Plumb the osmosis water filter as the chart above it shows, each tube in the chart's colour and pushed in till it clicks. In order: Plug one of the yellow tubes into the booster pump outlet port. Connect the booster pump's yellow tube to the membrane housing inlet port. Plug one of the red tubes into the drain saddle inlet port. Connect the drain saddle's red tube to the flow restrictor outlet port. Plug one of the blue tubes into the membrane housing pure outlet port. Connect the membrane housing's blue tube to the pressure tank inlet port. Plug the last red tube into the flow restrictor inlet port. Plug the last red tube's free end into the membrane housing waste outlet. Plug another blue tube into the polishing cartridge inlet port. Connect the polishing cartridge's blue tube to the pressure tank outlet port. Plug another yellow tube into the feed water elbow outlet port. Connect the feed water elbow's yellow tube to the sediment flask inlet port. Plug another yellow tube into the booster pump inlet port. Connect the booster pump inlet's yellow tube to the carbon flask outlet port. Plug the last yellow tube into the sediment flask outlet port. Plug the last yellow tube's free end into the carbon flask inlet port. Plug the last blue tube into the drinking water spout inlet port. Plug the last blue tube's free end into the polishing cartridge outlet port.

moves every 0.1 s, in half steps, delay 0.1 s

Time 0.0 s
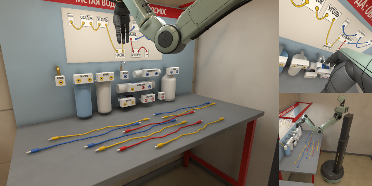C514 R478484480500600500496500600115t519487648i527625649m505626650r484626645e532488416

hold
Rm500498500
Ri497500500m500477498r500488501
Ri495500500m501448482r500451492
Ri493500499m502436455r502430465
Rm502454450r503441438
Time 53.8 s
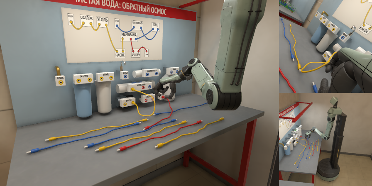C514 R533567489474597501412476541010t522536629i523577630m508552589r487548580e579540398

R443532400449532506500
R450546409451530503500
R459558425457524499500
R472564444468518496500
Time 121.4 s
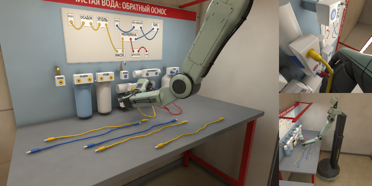C514 R517560529550542576512410542001t521541628i525569630m508554576r487552567e548531418

R499488506
R494494511
hold
hold
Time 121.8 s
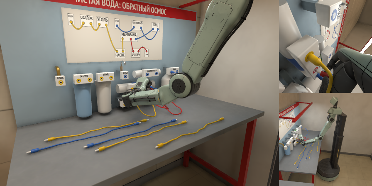C514 R516558531550542576512410542001t521541628i525569630m508554576r487552567e548531418

hold
hold
R499498497
R497500496
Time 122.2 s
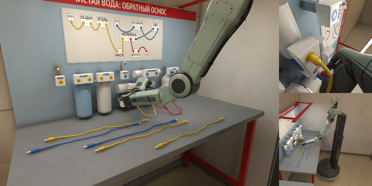C514 R516558531549542576512410542001t521541628i525569630m508554576r487552567e548531418

hold
hold
R500498500
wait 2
R499500502
R497500505
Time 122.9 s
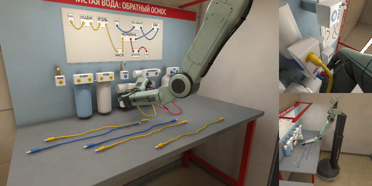C514 R516559530550542576512410542001t521541628i525569630m508554576r487552567e548531418

R496498507
R493498508
hold
hold
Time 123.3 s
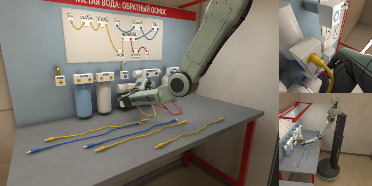C514 R515559532549542576512410542001t521541628i525569630m508554576r487552567e547530419

hold
hold
hold
R498502504t503515493i503484492
R496506503t504523487i504477485m500500501
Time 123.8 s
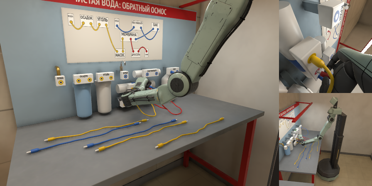C514 R515559532549542576512410542001t521542628i525569630m508554576r487552567e546530420

R494506503t505525486i506475484
R493508505t505525485i506475483m499500500
R491508509t505525486m500500499
R489506512
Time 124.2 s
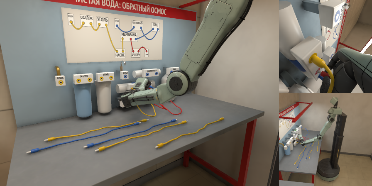C514 R515559532549541577512410541000t520543627i524570631m508554576r487552567e545529421

R485508515
R484510516
R487510516
hold
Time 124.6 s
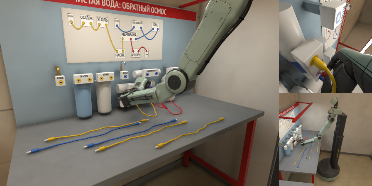C514 R514559533549541576513410541000t518544627i524570631m508554576r487552567e544528422

hold
R490516510
R492518507
R489518512
R484518516
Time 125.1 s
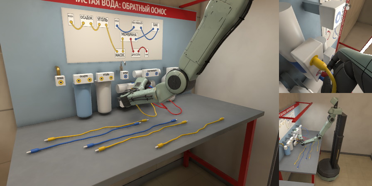C514 R514559532549542577513410540000t519544627i524570631m508554576r487552567e544528422

R483516518
R482516520
hold
hold
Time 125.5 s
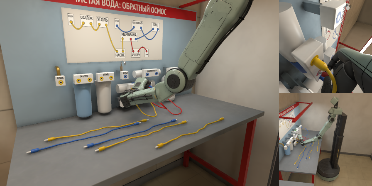C514 R514559533549541577514409540000t517544626i524571631m508554576r487552567e543527423

hold
R488520514
R490524510
R485524515
R482522520
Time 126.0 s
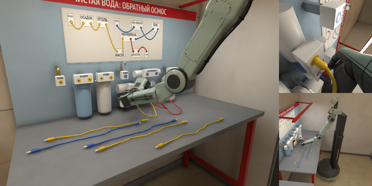C514 R514559533549541577514409540000t518545626i524572631m508554576r487552567e542527423

R481520522
R482518520
hold
R482518520
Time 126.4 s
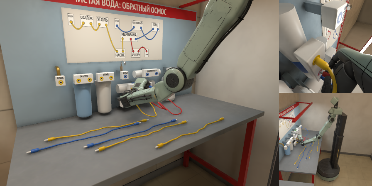C514 R513560533549541577514409540000t518545626i524572631m508554576r487552567e542527424

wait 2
R486522517
R488526514
R483526518
R481524522
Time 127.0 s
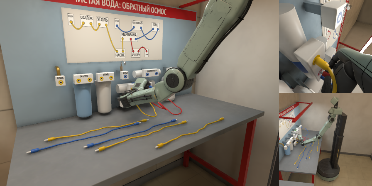C514 R513560533548541577514409540000t518546626i524573631m508554576r487552567e542527424

R482520520
R482520520
R481520522
hold
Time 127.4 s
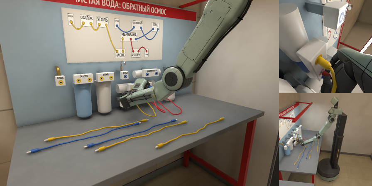C514 R513561534548541577514409540000t520545626i524573632m508554576r487552567e540526425

hold
R491510509t506521488
R497502501t505516492i505476486m500499503r500499502
R499502502t503504498i502490494m500499507r500499506
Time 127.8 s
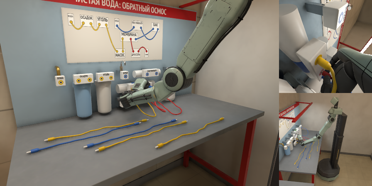C514 R513560533548542577514410540000t520545626i524573632m508554576r487552567e542527424

R498502499t502494502i500501498m500499512r500496509
R500502496t502493502i500503498m500499511r500497508
R505502491t501493502i500503499r500499506
R511500488
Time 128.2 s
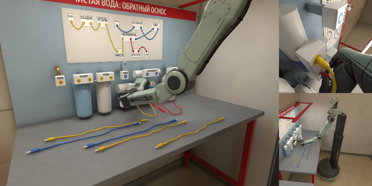C514 R513560533548542577512410542004t522540628i524574630m508552587r487548576e544529422

R517500486t500497501r500500502
R513502489
R507502495i500499500
hold
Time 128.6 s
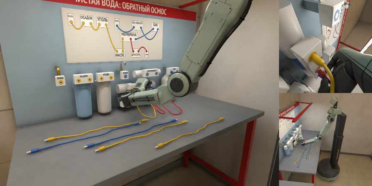C514 R515560531549543576513410542009t523536629i524576630m508552590r487548580e546530419

hold
Rt499500500
Rt499501499
hold
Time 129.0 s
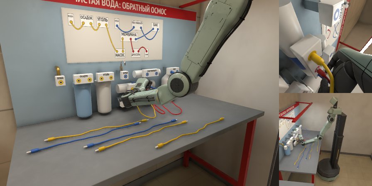C514 R516560531550542576513410542009t523536629i524575630m508552590r487548580e547530419

hold
hold
Rt500504500i500496501
Rt500505500
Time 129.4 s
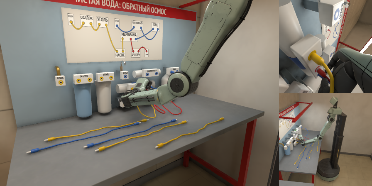C514 R516560531550542576513410542008t522536629i524575630m508552590r487548580e546530419

Rt500504500i501495500
Rt500503500i501494500
Ri500499500
R502502501t500503500i500500499
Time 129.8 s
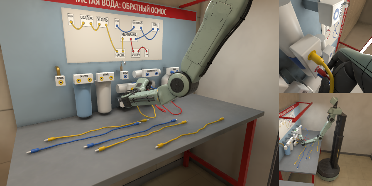C514 R516560531550542576513410542002t522540629i524570631m508552590r487548580e547530419

Rt500504500
Rt500505499
Rt500505499
hold
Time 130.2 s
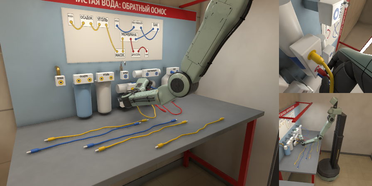C514 R516560531550542576513410542000t522543629i524572631m508552590r487548580e547530419

Rt501504499
Ri500499499
Rt501501499i500497499
Rt502511493i502487493m500500497r500500498
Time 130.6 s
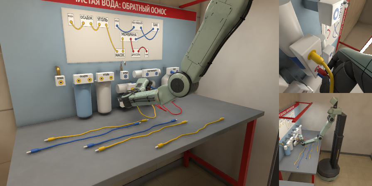C514 R516560531550542576513410542000t522544629i524572631m508552590r487548580e547530419

Rt504520487i505479487m500499496r500500496
Rt505525484i506475483
Rt504523486i505477485m500500496r500500496
R498502504t504523487m500500496r500500497
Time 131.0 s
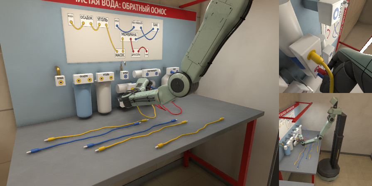C514 R516560531550542576513410542000t522546626i524569630m508552587r487548576e547530419

R494502506m500500496r500500497
R487502511m500500496r500501497
R481504517m500500496r500501497
R479504523m500500496r500501497
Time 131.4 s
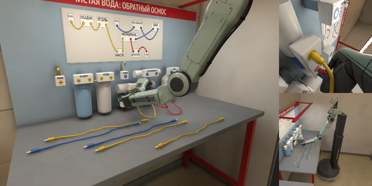C514 R516560531550542576513410541000t522547626i524569629m508552581r487549572e545529421

R475504525m500500496r500501497
R471504528m500501497
R471504528r500501498
R470504529m500502499r499502499
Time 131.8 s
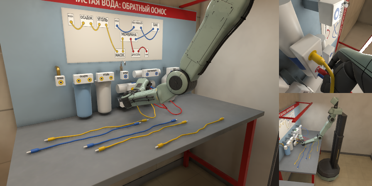C514 R516560531550541576513410541000t521547626i524570629m508552577r487550569e544529422

R477504522
R487502511
R491502509
hold
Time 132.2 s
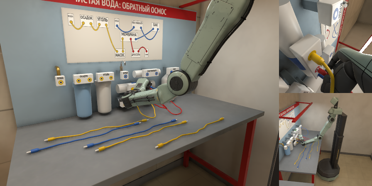C514 R516560531549542577513410541000t521547626i524570630m508554576r486552568e546530420

R490502510
hold
hold
hold
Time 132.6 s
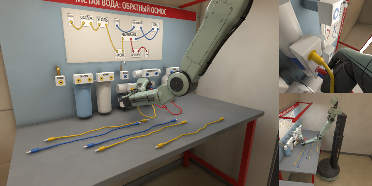C514 R516560531549542576513410541000t521548626i524570630m508554576r486552568e546530420

R494500503t505519490i505480488m500499501r500499501
R498500499t503507497i502490495m500499506r501498505
R499500497t502494502i500502500m500499510r501497508
Rt501490503i499506501m499501509r500499506
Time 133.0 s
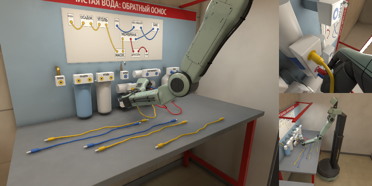C514 R516560531549542576513410541000t521547626i524570630m508553578r486551569e547530419

Rt500491502i499506500m500500504r500499507
Rt500493501m500500503
Rt500495501i500501500m500500502
Ri500499500m500500502
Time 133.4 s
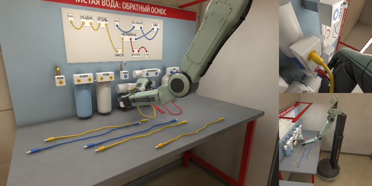C514 R516560531550542576513410542009t523537629i523576630m508553586r487549579e547530419

R500500500m500500502
Rt499500500
Rt500501499m500499501
Rt500502499
hold
Rt500502500
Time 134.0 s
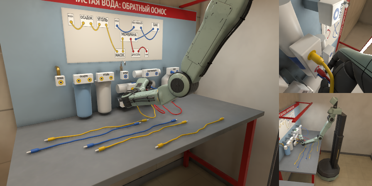C514 R516560531550542576513410542009t522536629i524575630m508552589r487549579e547530419

R498500499t500501500i500498500
Rt500504500i501495500
Rt500504500
Rt500504500i500495500
Ri500495500
Rt501503500i499500500
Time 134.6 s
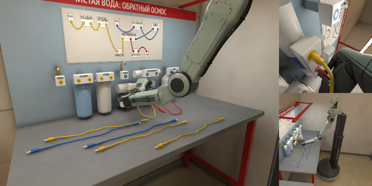C514 R516560531550542576513410542003t522539629i524570631m508552589r487549579e547530419

R500500500t501504500i500501500
Rt500505499
Rt500505499
Rt500505499
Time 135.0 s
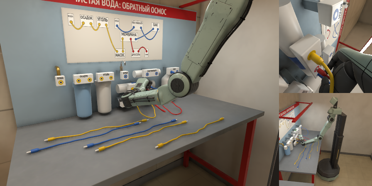C514 R516560530550542576513410542001t522542629i524571631m508552589r487549579e547530419

hold
Rt501504499
Rt501504500
hold
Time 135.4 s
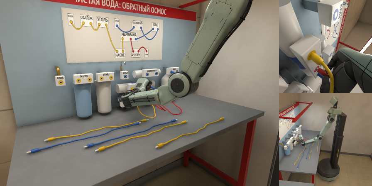C514 R516560530550542576513410542000t521544629i524572632m508552589r487549579e547530419

Rt501500499i500498499
Rt502510494i502488494m500500498r500500499
Rt504519488i505479488m500500496r500500496
Rt505526483i506474483
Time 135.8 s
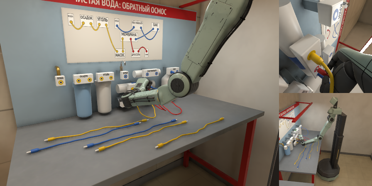C514 R516560530550542576513410542000t522545629i524571631m508552589r487549579e547530419

Rm500500496r500500496
R499502502i505477484m500500496r500500497
R498502504t504524485r500500497
R493502510m500500496r500501497
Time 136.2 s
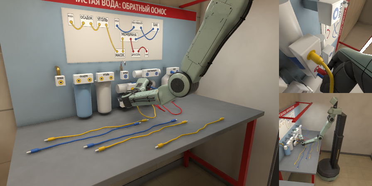C514 R516560531550542576513410541000t522547627i525568630m508553584r487549574e547530419

R488504514m500500496r500501497
R481504519r500501497
R476504523t505523486m500500497r500501497
R471504528m500500497
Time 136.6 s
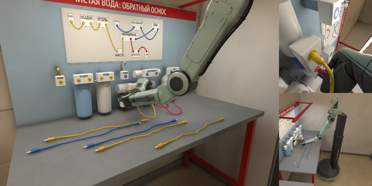C514 R516560531550542576513410541000t521547626i525568629m508553580r487550570e545529421

R468504530m500501497r500501498
R465504531r500501499
R466504529i505477485
R478504520
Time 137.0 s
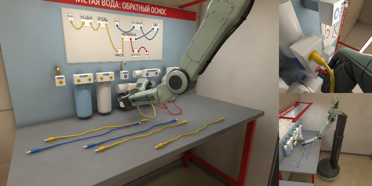C514 R516560531550541576513409540000t520547626i525569629m508554576r487551568e544528422

R488502509
R489502508
R488502509
R488502509
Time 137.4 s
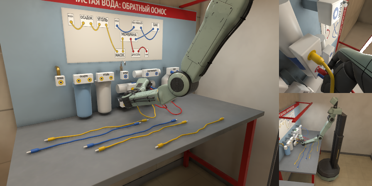C514 R516560531549542576513410541000t520548626i525569630m508554576r487551568e546530420

hold
hold
hold
R494500503
